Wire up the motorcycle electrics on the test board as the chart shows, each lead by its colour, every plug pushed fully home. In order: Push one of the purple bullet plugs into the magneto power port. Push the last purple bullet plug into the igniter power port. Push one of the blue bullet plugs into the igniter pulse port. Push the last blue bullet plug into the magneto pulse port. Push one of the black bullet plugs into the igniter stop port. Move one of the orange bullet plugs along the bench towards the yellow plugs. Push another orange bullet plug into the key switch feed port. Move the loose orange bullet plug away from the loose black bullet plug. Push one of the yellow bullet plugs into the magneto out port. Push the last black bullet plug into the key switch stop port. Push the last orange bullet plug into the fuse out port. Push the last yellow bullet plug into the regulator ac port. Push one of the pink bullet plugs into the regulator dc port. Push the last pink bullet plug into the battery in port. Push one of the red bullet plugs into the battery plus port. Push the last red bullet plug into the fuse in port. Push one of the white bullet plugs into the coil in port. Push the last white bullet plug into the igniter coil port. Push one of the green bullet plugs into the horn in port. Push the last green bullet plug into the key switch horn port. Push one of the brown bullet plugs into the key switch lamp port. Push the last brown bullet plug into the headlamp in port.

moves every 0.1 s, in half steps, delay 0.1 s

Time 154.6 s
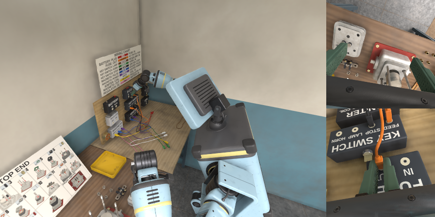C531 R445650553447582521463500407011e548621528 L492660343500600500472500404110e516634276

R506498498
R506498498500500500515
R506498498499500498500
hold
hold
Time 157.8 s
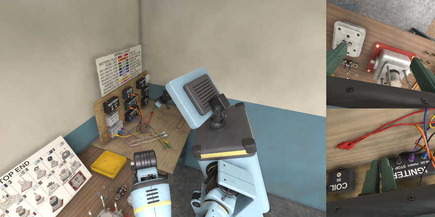C531 R485691561444579523463500407006e593638548 L492660344500600500472500404110e516634276

R475554536502500506500e475508497
R481534525e475502497
R490514513
hold
R498500501
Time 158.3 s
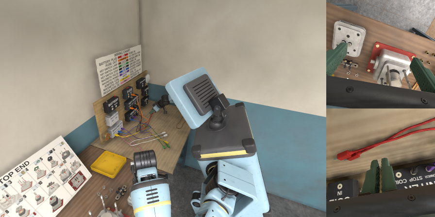C531 R480704570441577524463500407006e587641548 L492660344500600500472500404110e516634276

hold
R498502501
R488512504
R475524510
R472532510
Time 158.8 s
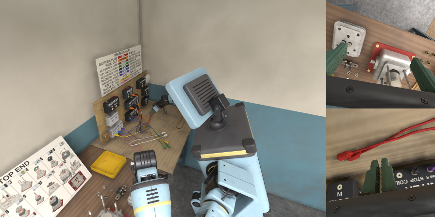C531 R479705570441577524463500407006e586641548 L492660344500600500472500404110e516634276

R478534507
R493530501
R508522491
R527512479
R542504466
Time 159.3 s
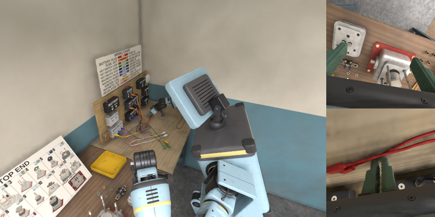C531 R476713571441577524463500407006e580644546 L492660344500600500472500404110e516634276

R552504459500500500500
R555504456
R554504455
R554504455
R552504456
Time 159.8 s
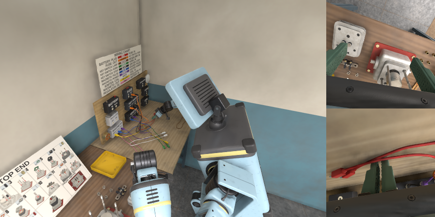C531 R488713561439576525463501407006e594645548 L492660344500600500472500404110e516634276

R554504455
R554504455
R550504457
R533492474
R511478491
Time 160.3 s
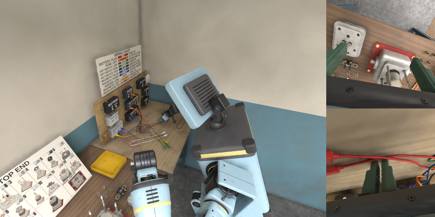C531 R501713549439575525463501407006e606645548 L492660344500600500472500404110e516634276

R497454500
R498442501
R500444500
R502456499
R500476500
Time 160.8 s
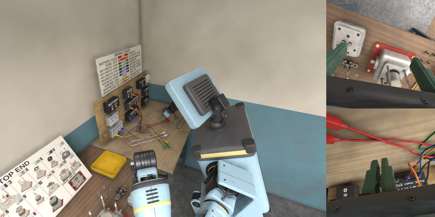C531 R502702548440576524463500407006e610644548 L492660344500600500472500404110e516634276

hold
R500500500
hold
R502500499500498500503
R500500490500488500500
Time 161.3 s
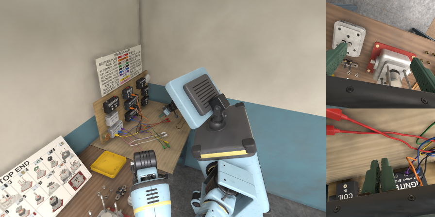C531 R502698548440576524463500407006e611643548 L492660344500600500472500404110e516634276

R499498480499476498503
R499494470499462498500
R499492463500454497500
R499494460500450497500
R500494459499450496503
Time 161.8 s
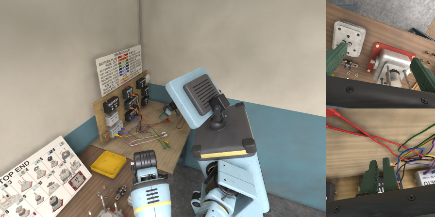C531 R502697541437578505493500400010e613643547 L492660344500600500472500404110e516634276

R503494459499448496500
R503494459500446497503
R504494456503444498500
R505492455503442498500
R506492457502442496500
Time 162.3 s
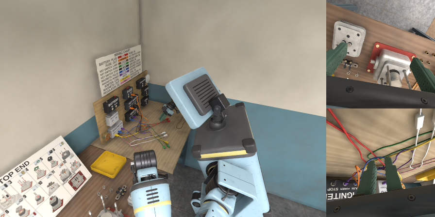C531 R503696529446580475542500409016e610643548 L492660344500600500472500404110e516634276

R506494457502442496504e461486505
R506494457503440498500e455482505
R508492458504440499503
R510494458505440496500
R509490460504442499500
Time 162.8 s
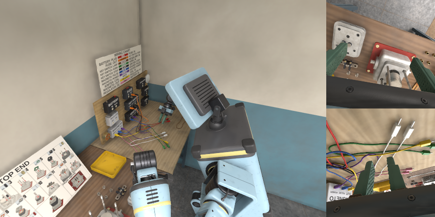C531 R505694517469583453584500445023e600640548 L492660344500600500472500404110e516634276

R509494460504440499500
R509494463504440499504
R509496463504442499500
R509498463506442501500e440488489
R509504463506442501500e440488486
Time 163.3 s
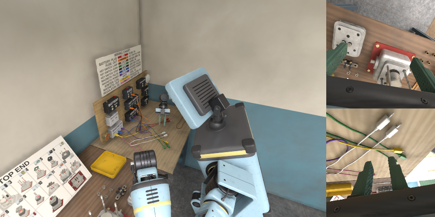C531 R507692507499585447600500498027e585639547 L492660344500600500472500404110e516634276

R509508463506442501500e442492485
R509516463504442502500e444500484
R509520463504442502500e441502480
R509520463504442502500e441500478
R507522464504442502500e446502477
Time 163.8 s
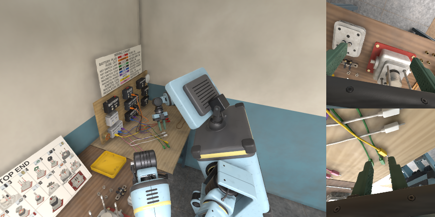C531 R509696496525587458586500552027e570637543 L492660344500600500472500404110e516634276

R505522465502444503500e451504477
R504520469502450503500e457504478
R504516476502460503500e464504480
R504510482501472502500e476500486
R503506490500486500500
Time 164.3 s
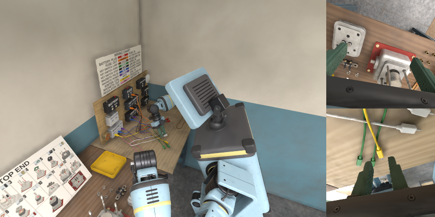C531 R510701488538589476554500584027e557638537 L492660344500600500472500404110e516634276

R500502497
hold
hold
R509514495499504498495
R520530489498508497490
